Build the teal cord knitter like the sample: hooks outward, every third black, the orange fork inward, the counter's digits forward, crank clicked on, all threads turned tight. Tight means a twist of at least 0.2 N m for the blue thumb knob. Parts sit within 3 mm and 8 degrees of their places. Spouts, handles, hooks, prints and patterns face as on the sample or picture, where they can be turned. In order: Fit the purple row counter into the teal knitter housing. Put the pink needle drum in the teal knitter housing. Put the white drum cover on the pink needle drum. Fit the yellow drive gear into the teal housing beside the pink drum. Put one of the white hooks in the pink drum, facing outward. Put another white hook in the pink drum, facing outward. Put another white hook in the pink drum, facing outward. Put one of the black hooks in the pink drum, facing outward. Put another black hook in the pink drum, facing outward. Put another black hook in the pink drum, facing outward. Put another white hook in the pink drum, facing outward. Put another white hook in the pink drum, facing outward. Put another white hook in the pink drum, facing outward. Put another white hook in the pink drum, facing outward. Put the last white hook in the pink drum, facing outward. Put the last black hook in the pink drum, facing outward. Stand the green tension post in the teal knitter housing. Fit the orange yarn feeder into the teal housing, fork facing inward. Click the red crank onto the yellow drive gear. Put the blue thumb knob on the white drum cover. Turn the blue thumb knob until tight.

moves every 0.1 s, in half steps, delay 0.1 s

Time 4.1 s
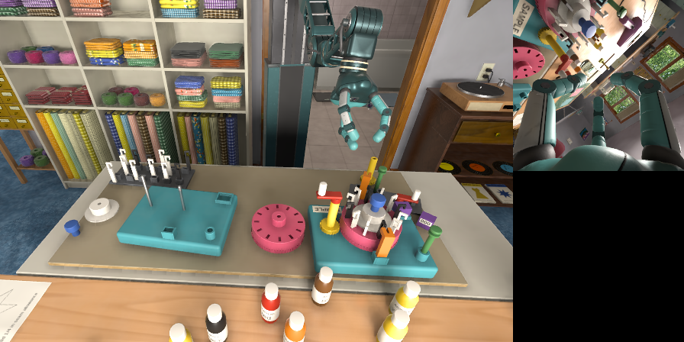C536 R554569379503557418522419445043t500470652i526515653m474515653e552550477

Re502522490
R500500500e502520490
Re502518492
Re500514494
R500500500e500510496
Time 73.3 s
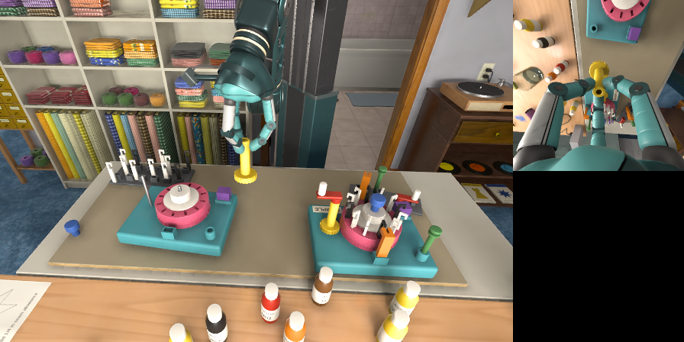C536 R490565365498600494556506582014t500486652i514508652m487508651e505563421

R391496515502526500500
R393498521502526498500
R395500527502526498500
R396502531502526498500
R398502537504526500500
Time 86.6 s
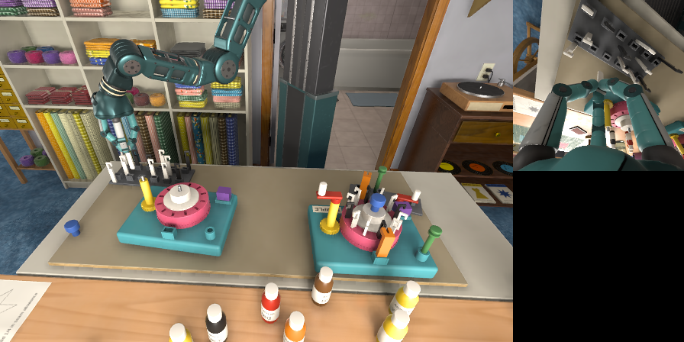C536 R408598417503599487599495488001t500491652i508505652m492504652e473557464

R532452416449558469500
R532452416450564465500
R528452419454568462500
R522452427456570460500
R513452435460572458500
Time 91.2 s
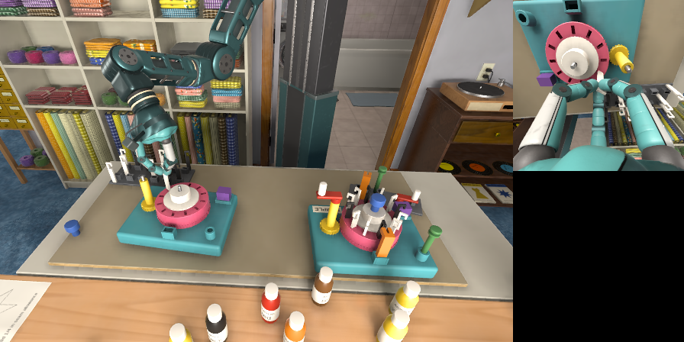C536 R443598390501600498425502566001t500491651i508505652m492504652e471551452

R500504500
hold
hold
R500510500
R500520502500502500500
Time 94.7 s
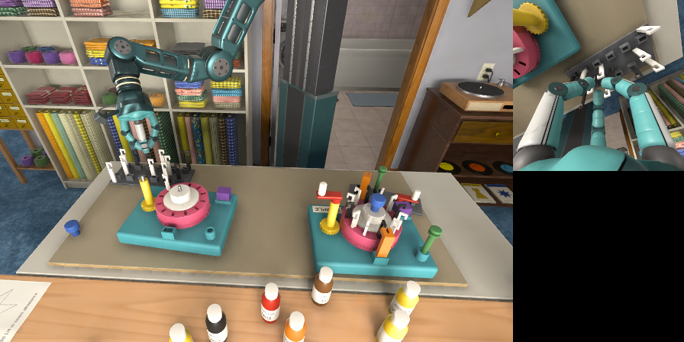C536 R420601423501600500462501592012t500485653i512507652m488507652e469558471

R498524504
R500514500
hold
hold
hold
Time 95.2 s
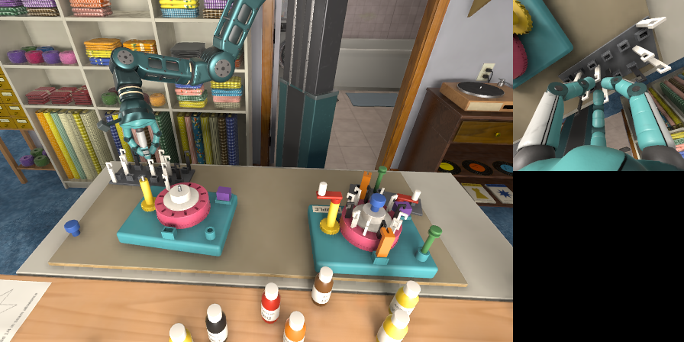C536 R419607424500600500464500593012t500485653i512507652m488507652e470559472

R500506500498502502500
R500514500
R500524500500502500500
R498526500
R500526500
R500520500
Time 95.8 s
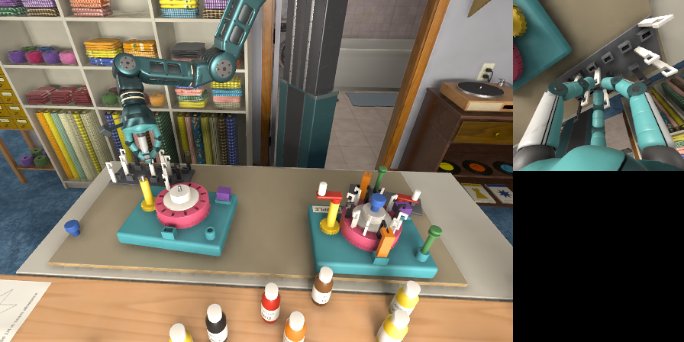C536 R419611424500600500465500594012t500485653i512507652m488507652e471559473

R500512500
hold
hold
Rt500503500i498499500m502499500
Rt500506500i496498500m504497500
hold
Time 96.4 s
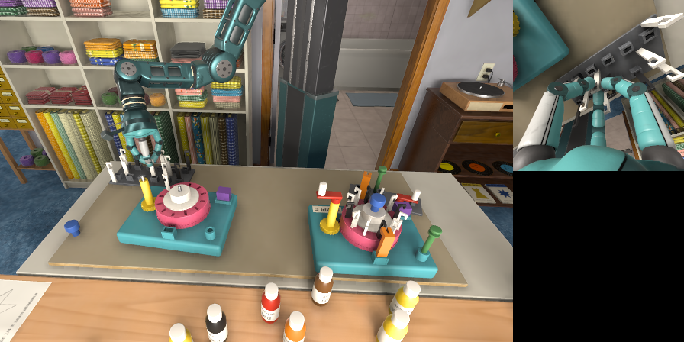C536 R419614424500600500465500594012t500485653i512507652m488507652e471559473

Rt500506500i496497500m505497500
Rt500501500i495497500m501500500
Rt500503498i497498498m503498498
Rt500504497i496498496m506497496
Ri497498497
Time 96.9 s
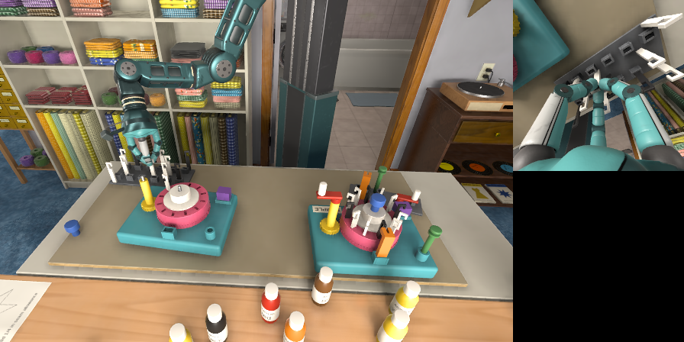C536 R419614424500600500465500594004t500490653i508505653m490505653e471559473

Rm505497498
Rm504498498
hold
R500498500t500504498i495497497m506497497
R500486500t500506497i493496496m507496495
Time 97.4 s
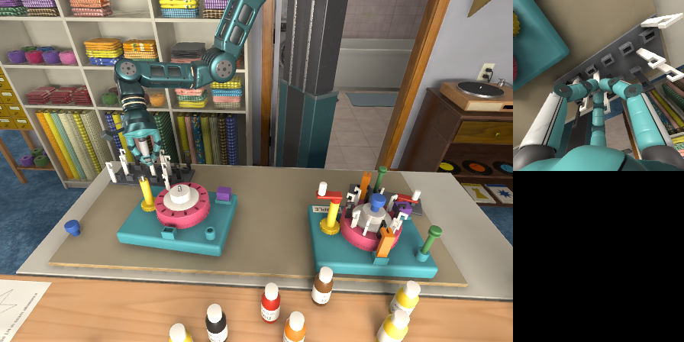C536 R419614424500600500465500594003t500491652i509505652m491505653e471559473

R500470498m508495495
R502450498i493496496
R504438494m507496496
R513434483500494500500
R526436465500488500500
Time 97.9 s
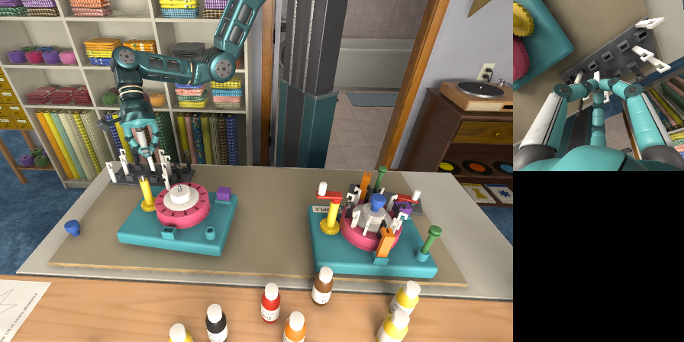C536 R419605424500600500465500594002t500491652i508505652m492505652e470559472

R543444446500482500500
R555452433500478500500
R566460427500476500500
R572468428500474500500
R578476430500474498500
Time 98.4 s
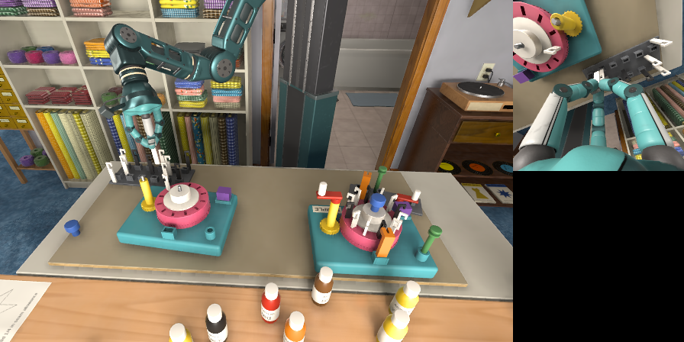C536 R431591410499600499450500587002t500491652i508505652m492505652e471556464

R581484434500474498500
R587492438500474498500
R587500444500474500500
R581508452500476500500
R572516462500480500500
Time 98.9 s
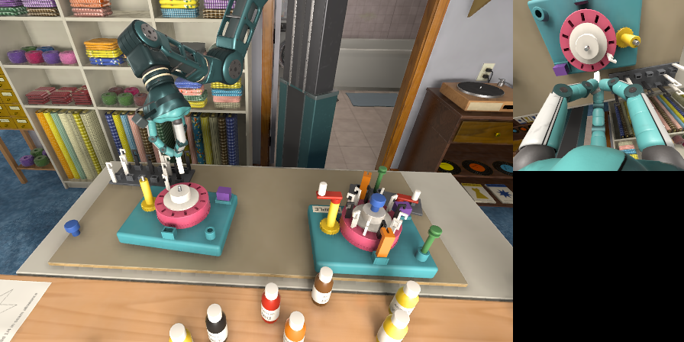C536 R453587393499600500431500573002t500491652i508505652m492505652e477555454

R551524473498486500500
R533532486498490500500
R514532495
R504526500
R498514500
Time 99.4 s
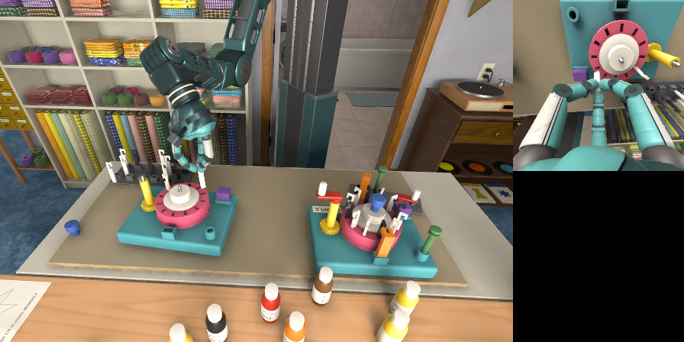C536 R465593386499600500423499564002t500491652i508505652m492505652e483556453

R498504500
hold
hold
R500500498500496500500
R498502496498494500500
R498508498
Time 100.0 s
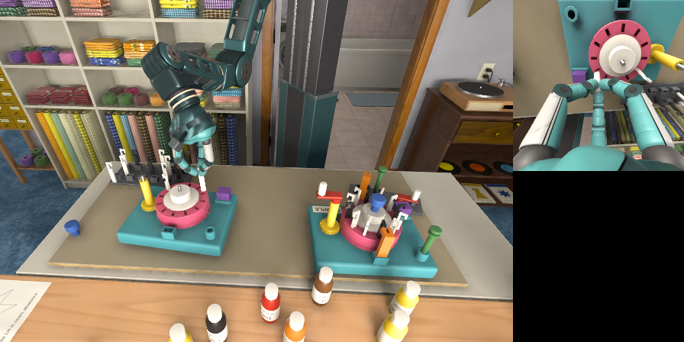C536 R465595386499600499423500563002t500491652i508505652m492505652e483556453

R498512500
R500514500
R500514500
hold
R500504500
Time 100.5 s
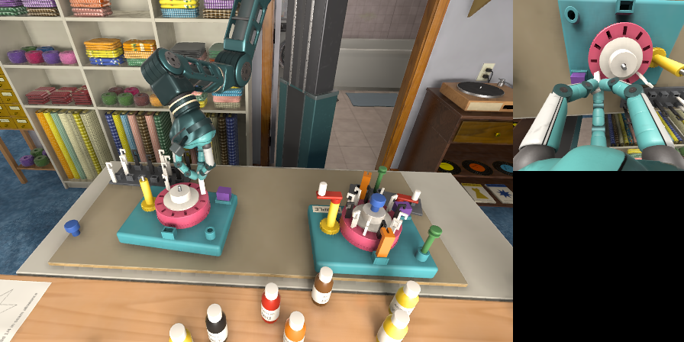C536 R464598386499600499421500562002t500491652i508505652m492505652e483556453

R500500500
hold
R500500500
R500510500
R502520502
R502524502
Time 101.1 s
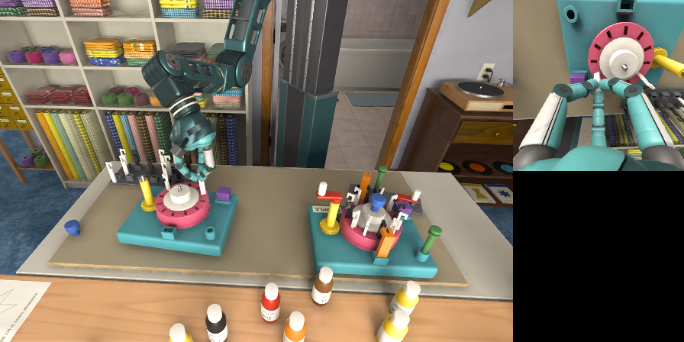C536 R464599386499600498421500562002t500491652i508505652m492505652e483556453

R500520500t500505498i495497497m505497497
R500512500t500502499i498499499m502499499
Rt500499500i501500500m499500500
Rt500498500i501501500
Rt500498500i502501500m499501500
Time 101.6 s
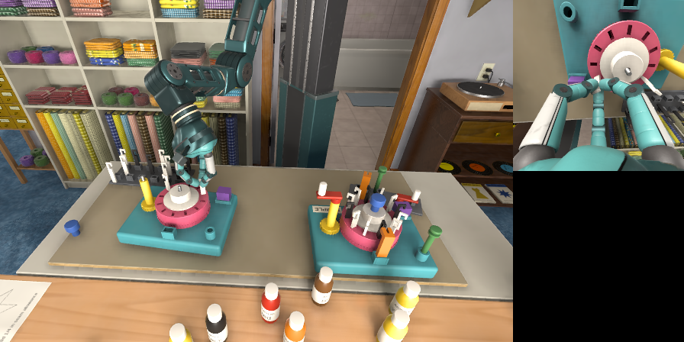C536 R465604386499600499421500562004t500490652i509505652m491505652e484557454

Rt500498500i502501500m498501500
Rt500498500i502501500m497502500
Rt500497500m498501500
Ri502501500
hold
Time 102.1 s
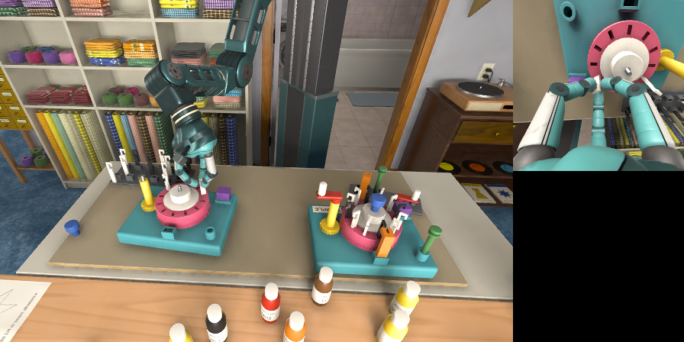C536 R465603386499600498421500562010t500486652i511507652m488507652e484557454

Rm499500500
hold
hold
R500484500
R498468502
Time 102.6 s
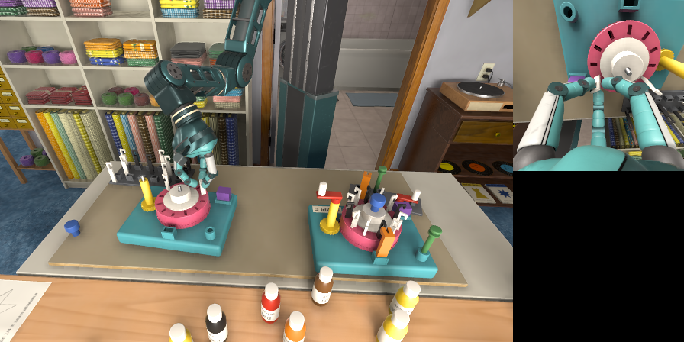C536 R465603386499600499421500562012t500485652i513507652m487507652e484557454

R488462507500504500500
R475464517500510500500
R454470532500520500500
R438478545502528500500
R423490560502534500500
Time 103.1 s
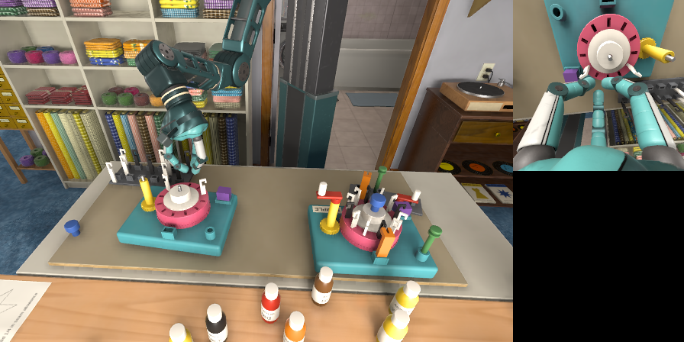C536 R458595391499600498428500569012t500485652i513507652m487507652e482557455

R418498570502538500500
R420506578500542500500
R426512578500542500500
R434524577502538500500
R444532571502534500500
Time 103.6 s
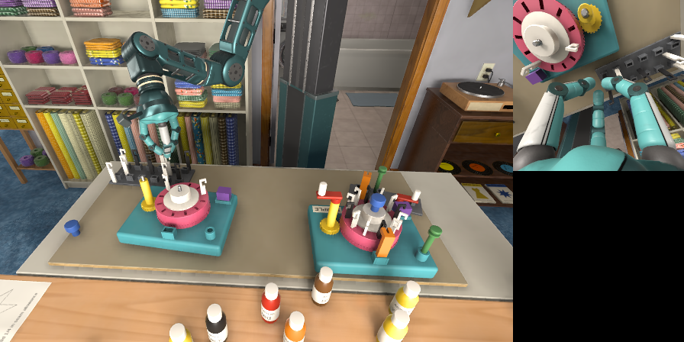C536 R438595410499600499457501590012t500485652i513507652m487507652e477560466

R461540552500526500500
R478542533500516500500
R491538516
R498528506
R500514500
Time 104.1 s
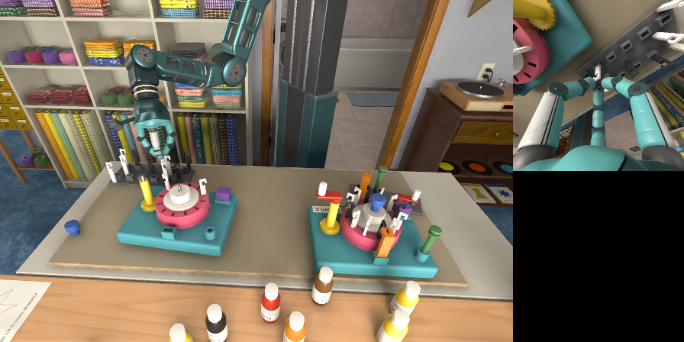C536 R430605420500600500472500596012t500485652i513507652m487507652e478562473

hold
hold
R500500500
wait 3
R500506500500504500500
R498514500
R500524500502504498500
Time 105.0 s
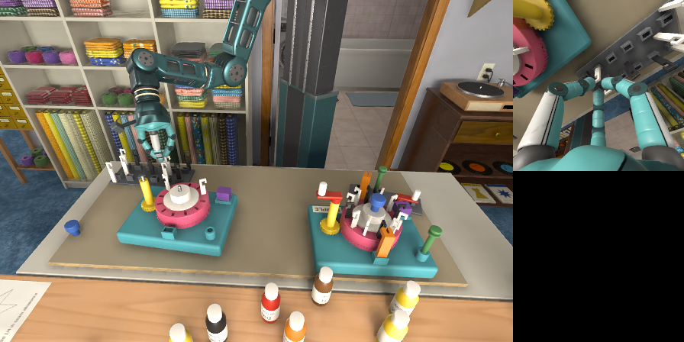C536 R430607420499600500473500596012t500485652i513507652m487507652e479563474

R500528500
R500526500500500500500
R500522500
R500514500
hold
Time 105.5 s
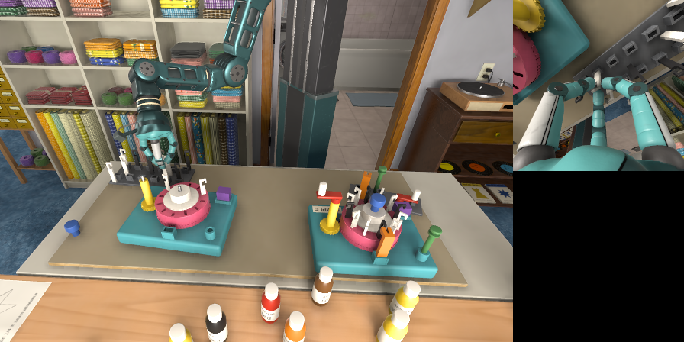C536 R430613420500600500474500597012t500485652i513507652m487507652e479563474

hold
Rt500503500i499499500m502499500
Rt500505500i497498500m504498500
Rt500505500
Rt500505500i496498500m504498500
Rt500501500i496498500m501500500
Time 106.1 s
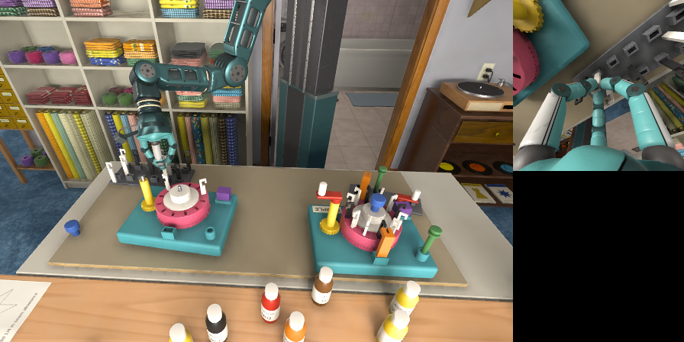C536 R430614420500600500474500597006t500489653i511506652m490506653e480563474

Ri496498500
Rt500504498i497498498m505497497
hold
Rt500505498
hold
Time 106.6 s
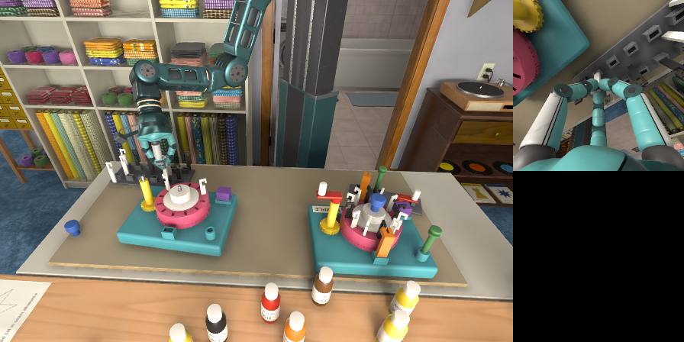C536 R430614420500600500474500597003t500491653i508505652m491505652e480563474

hold
R500484500t500505497i495497497m507496496
R500466500t500506497i494497497m508495496
R500444500
R500430498i494497497
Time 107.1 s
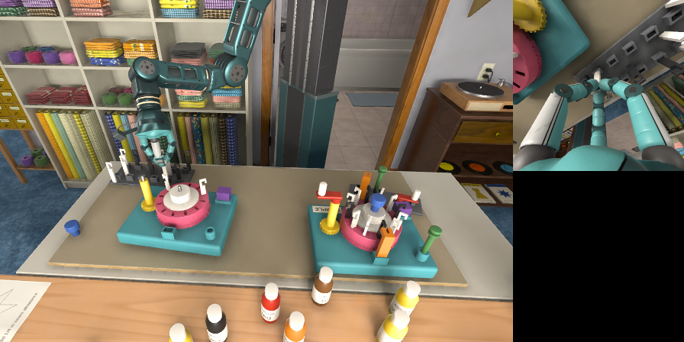C536 R430611420500600500474500597002t500491652i508505652m491505652e479563474

R505422484502504500500t500506497
R512424469506510500500i494496496m508495495
R525432445508516500500i494497497m507495496
R534440426508520500500m507495496
R544452414508522500500m507495496
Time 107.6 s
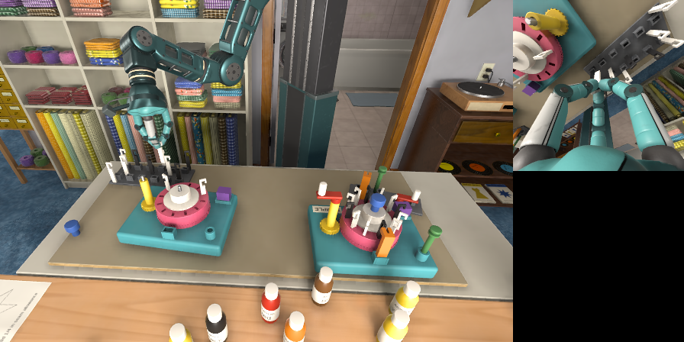C536 R433592414500600503480497598002t500491652i508505651m491505652e476560468

R551462410506524500500
R559472411502524502500
R563478411498524504500
R566484415494522502500
R568492421492520502500
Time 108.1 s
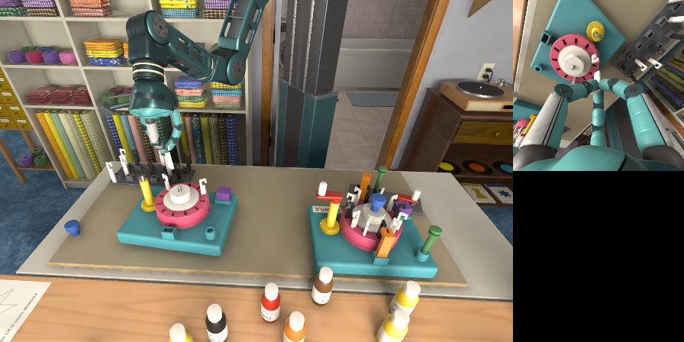C536 R446582391499600507501493600002t500491652i508505652m491505652e479555453

R564502431492518502500
R553510445492516500500
R536522464492510500500
R521536481496506500500
R508548494498502498500
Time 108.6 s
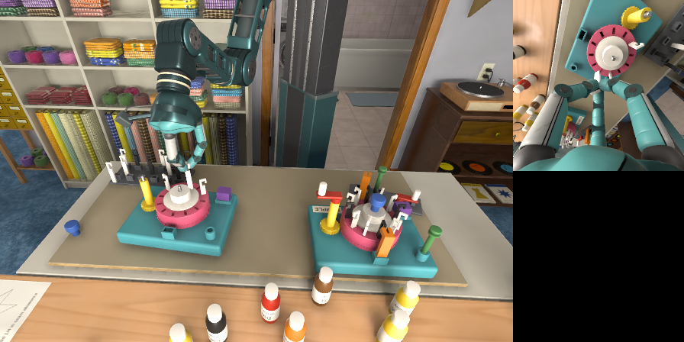C536 R461584374499600501516499599002t500491652i508505652m491505652e487553447

R502552498
R498544502m507495496
R498530500m507495496
R500516500m507495496
Rm506495496
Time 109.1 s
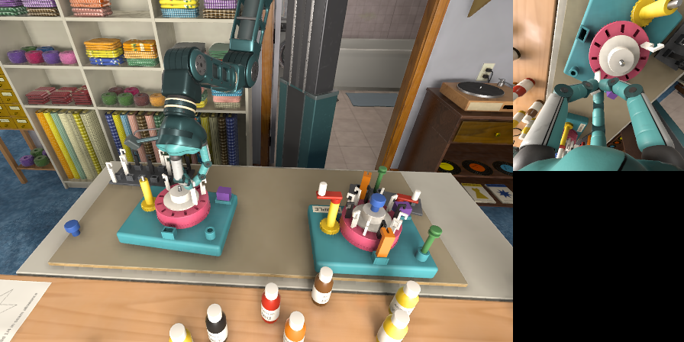C536 R462595373500600500517500599002t500491652i508505652m491505652e489556449

Rm506495496
Rm506495496
Rm506494496
Rm506494496
Rm506494496
Rm506494496
R500502500498498502500m506494496
R500502500498496502500m506494496
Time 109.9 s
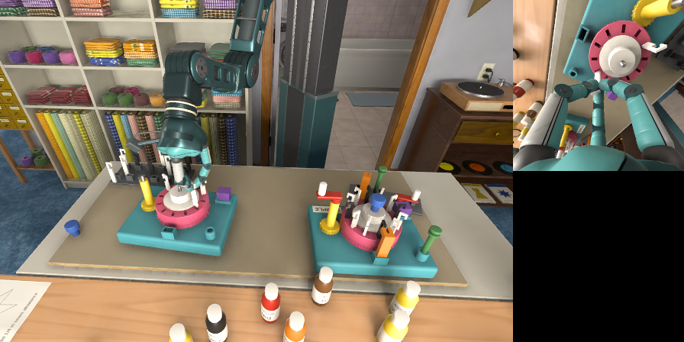C536 R462595373500600500517500599002t500491652i508505652m491505652e489556450

R500504500m506494496
R500506500500498500500m506494496
R500512500500498500500i495496497m506494496
R500512500i495496497m506494496
R500512500i495496497m506494496
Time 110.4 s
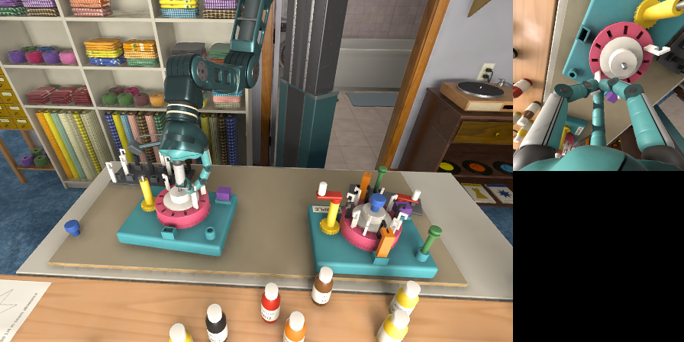C536 R462597373499600499515501599002t500491652i508505652m491505652e489556450

Ri495496497m506494496
Ri495496497m506494496
Ri495496497m506494496
Ri495496497m506494496
Ri495496497m506494496
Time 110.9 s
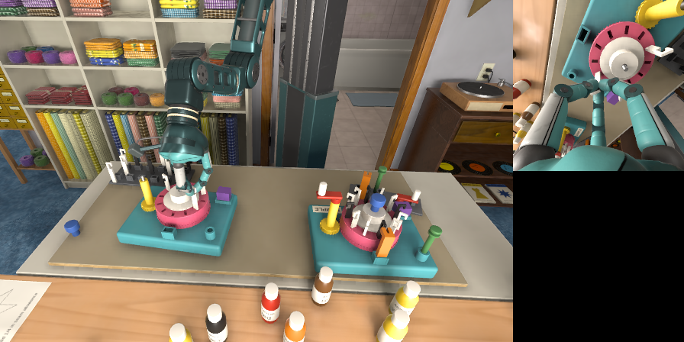C536 R462599373499600499515501599002t500491652i508505652m491505652e489557451

R500504500i495496497m506494496
R500512502i495496497m506494497
R500520502i495496497m506494497
R500522500i495496497m506494496
R500520500t500504498i497497498m504496497
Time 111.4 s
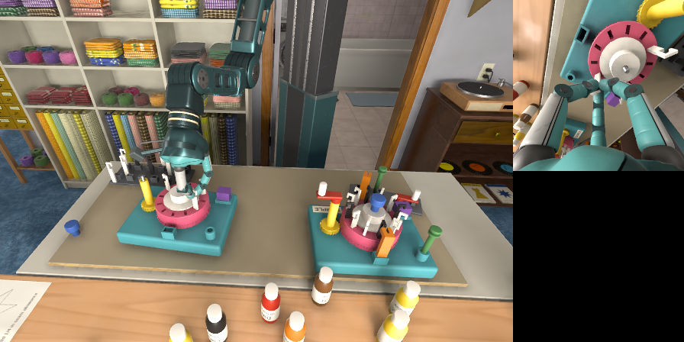C536 R462601373499600499515501599002t500491652i508505652m491505653e489557451

R500512500t500501499i499499499m501499499
Rt500499500i501500500m499500500
Rt500498500i501501500m499501500
Rt500498500i502501500m498501500
Rt500498500i502501500m498501500
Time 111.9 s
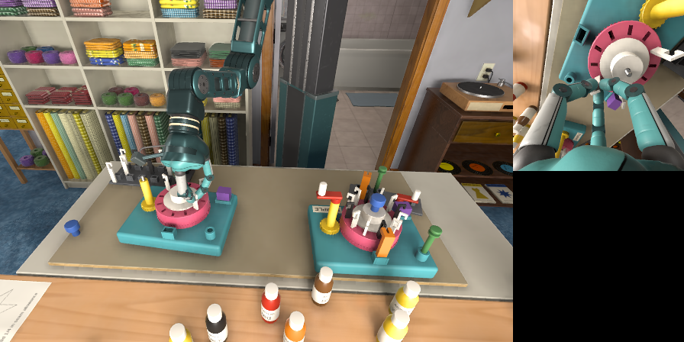C536 R462604373499600499515501599005t500489653i509505652m490506653e489557452

Rt500497500i503502500m497502500
Rt500497500i502501500m498501500
hold
hold
Ri501500501
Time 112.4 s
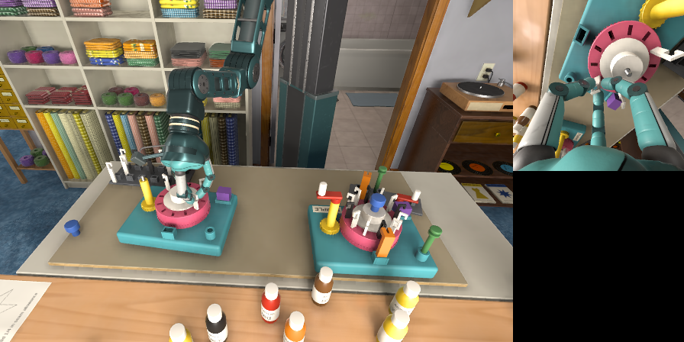C536 R462604373499600499515501599012t500486653i512507652m487507653e489557452

hold
hold
R500486500
R498472502
R494464508500498500500
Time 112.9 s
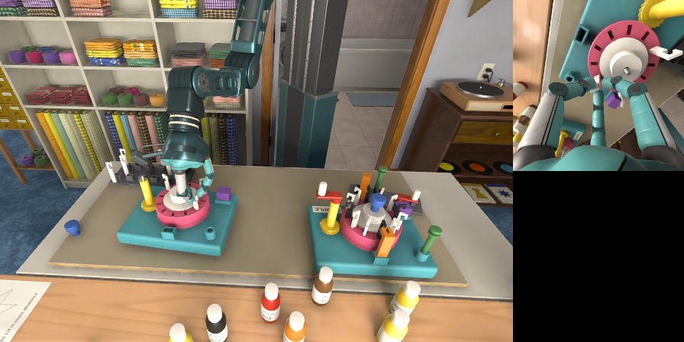C536 R462602373499600499515501599012t500486652i513507653m487507653e489557452

R487466519502496500500
R474474537506492498500
R463482554508486498500
R456490570508480498500
R452494580508476496500
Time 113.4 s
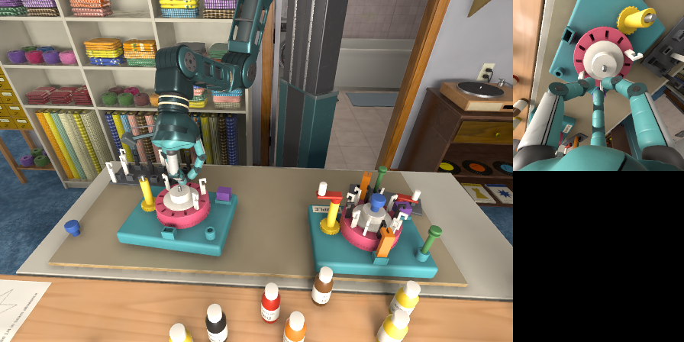C536 R456595382500600503507497600012t500486652i513507653m487507653e487557453

R452500588506474496500
R455504590502470498500
R459510592498468498500
R463514592496466498500
R472522583496468500500
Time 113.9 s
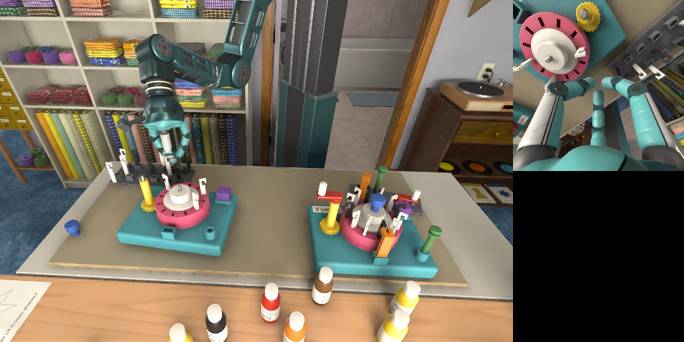C536 R444596405501600504481496598012t500486652i513507653m487507653e482561465

R479530567494472502500
R486536545494480502500
R493540526496488500500
R498534510
R500526502
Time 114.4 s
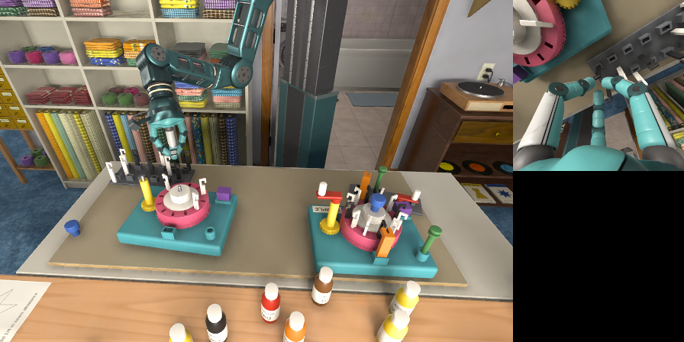C536 R440604419500600499462501593012t500486652i513507653m487507653e483564475

R500512500
hold
R500500500
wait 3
R498508500500496500500
R496518500
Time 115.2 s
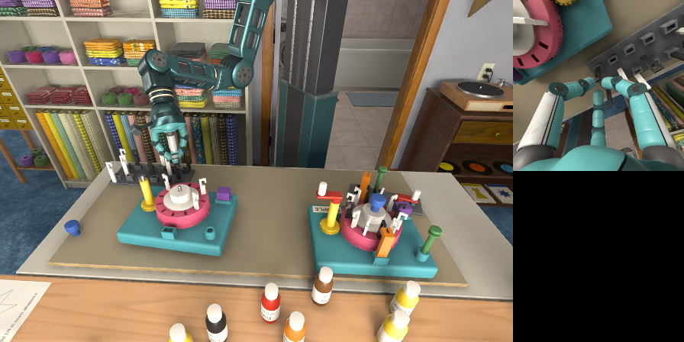C536 R440607419500600500462500593012t500486652i513507653m487507653e484565475

R498524500
R500526500
R500524500502498500500
R500520500
R500512498
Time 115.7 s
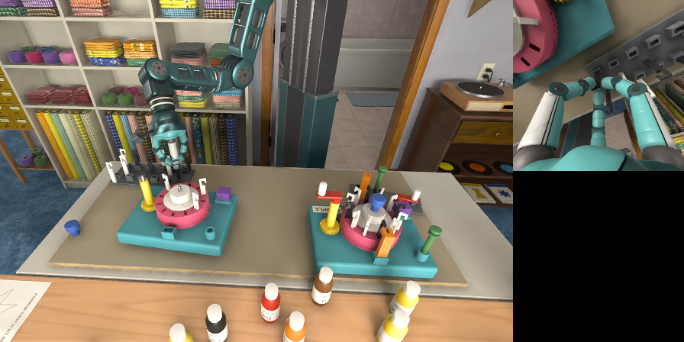C536 R440613419500600500460500592012t500486652i513507653m487507653e484565475

hold
R500500500
Rt500503500i497498500m503498500
Rt500505500i495497500m505497500
Rt500505500
